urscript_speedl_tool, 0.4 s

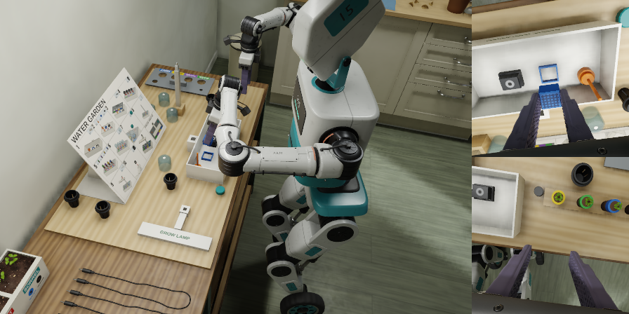R 98 958 1351, 0 100 0, 22 0 98, 60. L -37 1024 1108, -25 97 6, -22 1 -97, 31. Base. Camera 1148, 4 71 70, 100 -6 0

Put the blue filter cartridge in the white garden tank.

speedl(in_tool([0.000, 0.000, 0.000, 0.00, 0.00, 0.00]), a=5) # right
rq_move(135) # right
speedl(in_tool([0.020, 0.001, 0.084, -0.01, -0.02, 0.00]), a=5) # left
rq_move(205) # left
set_base([0.000, 0.000, 0.000])
